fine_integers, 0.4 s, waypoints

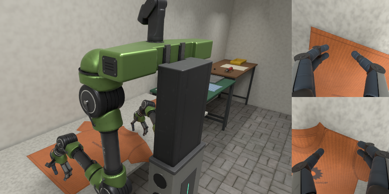R 428 -374 868, 0 0 -100, -99 -12 0, 85, tips 0 -51 146, 12 51 147, -12 51 147. L 426 240 869, -1 0 -100, 97 26 0, 57, tips 0 37 145, 12 -37 147, -12 -37 147. Base. Camera -470 651 1670, 59 -72 -36, -76 -65 3
42845,-37413,86775,23514,-20815,-63,8471,0,-5116,14572,1152,5069,14662,-1152,5061,14666,42614,24010,86858,-19106,-24859,17,5664,0,3710,14547,1151,-3664,14666,-1152,-3664,14666,0,0,0

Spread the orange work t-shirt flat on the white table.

42857,-37243,84449,23145,-21227,80,7231,0,-4573,14571,1152,4277,14659,-1152,4279,14663,42636,24185,84482,-19209,-24768,23,5543,0,3688,14528,1151,-3564,14666,-1152,-3564,14666,0,-1,2
